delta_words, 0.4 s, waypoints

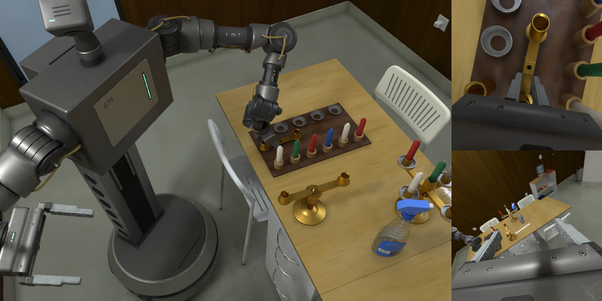R -298 616 283, 95 30 3, -2 16 -99, 110. L 125 1167 958, 40 90 15, 35 0 -94, 22. Camera 1195, -5 78 62, 100 6 0

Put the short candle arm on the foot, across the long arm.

R right 0 tipaway 0 L right 23 up 141 near 21 cw 14 close 22
